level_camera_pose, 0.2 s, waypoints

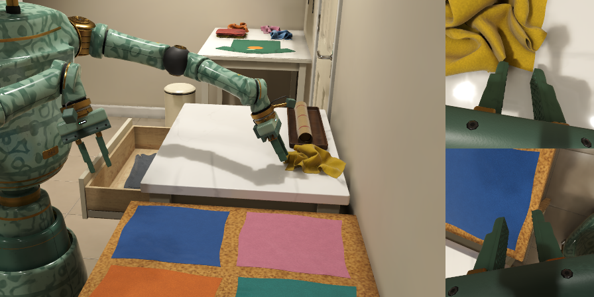R -277 490 1070, 34 93 -16, -90 27 -35, 28. L 189 587 1375, 46 88 -9, -21 0 -98, 27. Base. Camera 1461, 1 38 92, 100 -2 0
R431622518534593484410527465028 L547647594546588491479500402027 B500500500

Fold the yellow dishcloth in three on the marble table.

L549649593546588491480500402027
